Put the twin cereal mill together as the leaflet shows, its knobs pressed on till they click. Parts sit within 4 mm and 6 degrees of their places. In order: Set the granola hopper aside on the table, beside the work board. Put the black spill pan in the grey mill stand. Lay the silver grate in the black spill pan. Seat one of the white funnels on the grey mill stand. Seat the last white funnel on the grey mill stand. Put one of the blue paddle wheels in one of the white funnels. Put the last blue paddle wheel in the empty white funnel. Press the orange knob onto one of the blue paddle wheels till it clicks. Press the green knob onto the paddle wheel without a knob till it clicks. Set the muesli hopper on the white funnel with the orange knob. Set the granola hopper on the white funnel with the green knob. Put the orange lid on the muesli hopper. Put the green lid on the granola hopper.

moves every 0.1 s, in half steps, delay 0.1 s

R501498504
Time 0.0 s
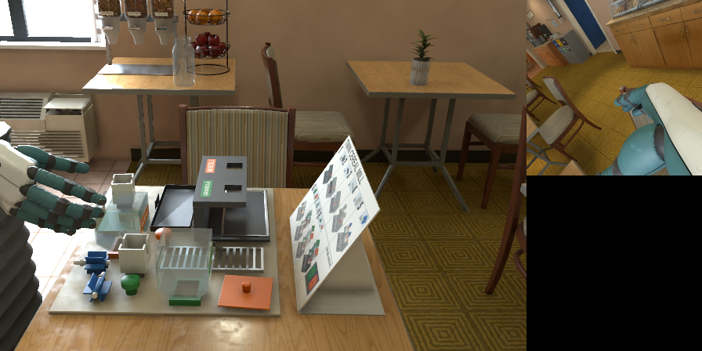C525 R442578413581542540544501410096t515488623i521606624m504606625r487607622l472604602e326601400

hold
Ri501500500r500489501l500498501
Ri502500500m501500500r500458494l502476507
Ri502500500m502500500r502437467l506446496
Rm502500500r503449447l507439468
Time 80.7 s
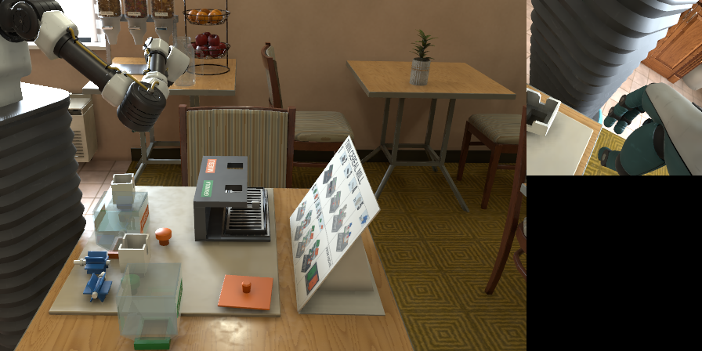C525 R410635629500599486400500500024t515527625i524567626m506567625r490540566l478539560e427597562

B502502488
B503503479
B504505469
B505506460
B506508451
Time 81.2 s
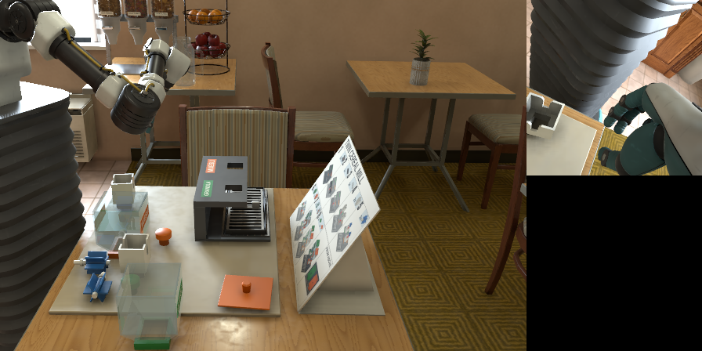C525 R411635624498599486400500508024t515527625i524567626m506567625r490540566l478539560e422597556

B507509445
B509510437
B510511431
B511512425
B511512422
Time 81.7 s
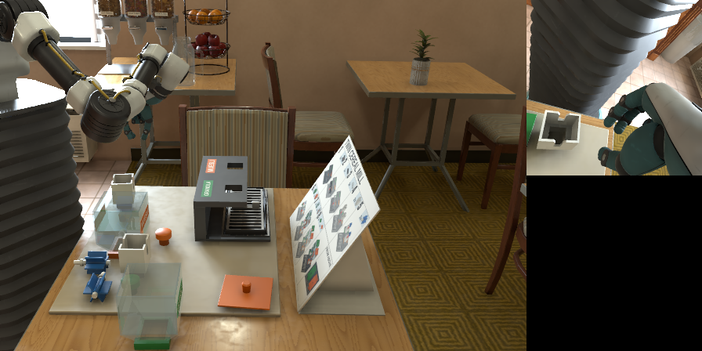C525 R411635609495599487405500530024t515527625i524567626m506567625r490540566l478539560e406597540

B512512417
B512513415
B512513413
B512513413
B512513415
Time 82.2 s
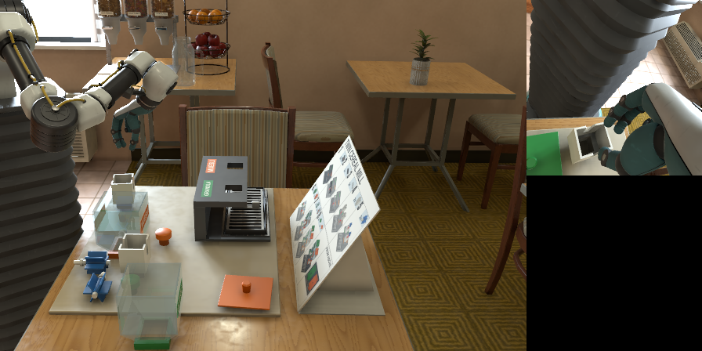C525 R406635590492599489418500558024t515527625i524567626m506567625r490540566l478539560e381597525

B512513416
B511512419
B510512424
B510511429
B509510435
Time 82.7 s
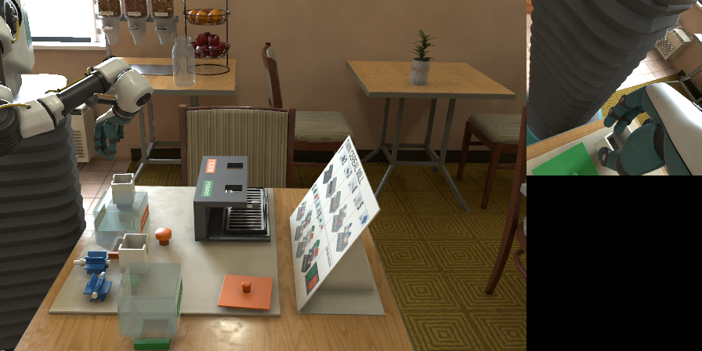C525 R397635574489599492438499578024t515527625i524567626m506567625r490540566l478539560e354597519

B508509441
B507508448
B506507456
B505506464
B504504474
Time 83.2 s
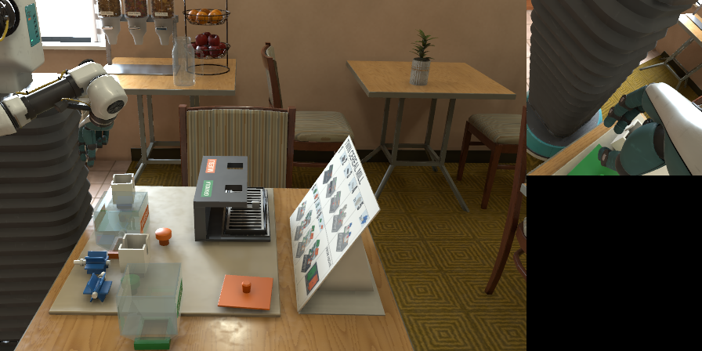C525 R389635565488599494453499588024t515527625i524567626m506567625r490540566l478539560e337597519

B502502484
hold
hold
hold
hold
